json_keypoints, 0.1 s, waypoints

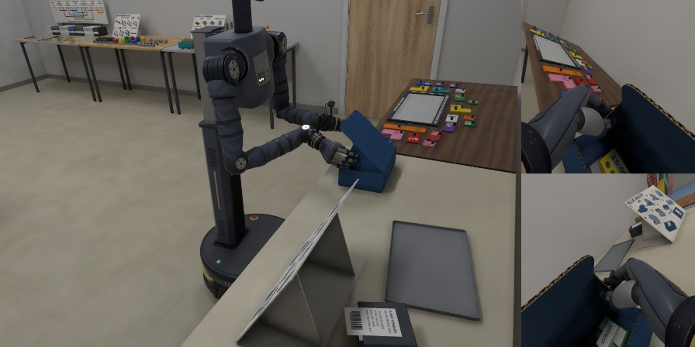R 517 -87 871, 92 20 -34, 25 -96 12, 0, tips 17 41 124, 23 55 127, 4 53 125, -12 49 121, -27 49 109. L 528 147 872, 90 -29 -34, -34 -93 -13, 0, tips 17 -39 124, 21 -53 126, 4 -50 125, -12 -47 121, -27 -48 109. Base. Camera 802 -1411 1543, -40 78 -48, 90 43 -6
{"right": {"points": [406.3, -110.7, 911.7, 514.3, -77.6, 870.2, 519.3, -96.8, 872.6], "thumb": [16.6, 40.8, 124.1], "index": [23.1, 55.0, 126.6], "middle": [3.9, 52.8, 125.4], "ring": [-12.4, 49.4, 121.2], "little": [-27.5, 49.4, 108.8]}, "left": {"points": [420.8, 181.6, 913.1, 524.9, 138.0, 871.1, 531.8, 156.6, 873.7], "thumb": [16.7, -38.6, 124.2], "index": [20.8, -52.5, 126.2], "middle": [4.0, -50.4, 125.1], "ring": [-12.1, -46.6, 120.6], "little": [-26.7, -48.1, 109.3]}, "base": [0.0, 0.0, 0.000]}

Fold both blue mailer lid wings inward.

{"right": {"points": [408.0, -107.9, 908.7, 515.4, -74.2, 866.2, 520.6, -93.3, 868.7], "thumb": [18.1, 62.7, 114.4], "index": [19.7, 37.9, 119.5], "middle": [4.4, 47.4, 122.6], "ring": [-12.2, 47.9, 120.2], "little": [-27.4, 49.4, 108.8]}, "left": {"points": [423.4, 177.4, 911.4, 525.8, 132.8, 866.4, 533.0, 151.4, 868.8], "thumb": [14.9, -59.3, 115.4], "index": [19.4, -37.6, 120.1], "middle": [4.4, -45.1, 122.3], "ring": [-11.9, -47.1, 120.3], "little": [-27.7, -48.6, 109.2]}, "base": [-0.1, 0.0, 0.000]}
